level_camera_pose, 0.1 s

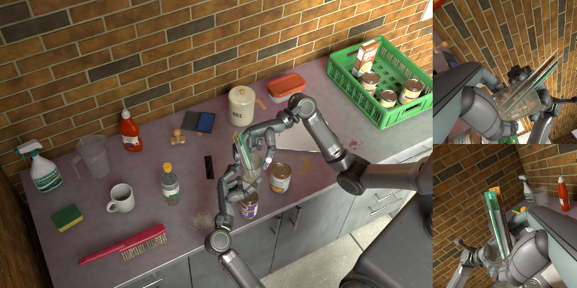R 104 1185 854, -24 50 -83, -96 0 27, 63, tips 18 16 148, 29 97 149, 8 96 150, -12 51 67, -26 50 61. L 102 1232 846, 80 -26 54, 56 0 -83, 59, tips 17 -19 148, 27 -102 153, 7 -92 149, -11 -49 69, -26 -49 61. Camera 1492, -1 79 62, 100 1 0
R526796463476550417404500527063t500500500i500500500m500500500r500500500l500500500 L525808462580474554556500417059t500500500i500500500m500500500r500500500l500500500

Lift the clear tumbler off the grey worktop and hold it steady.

R526796463476550417404500527064i500501500 L525808462580474554556500417045t502481497i501495499m500514497r499499499l500499499
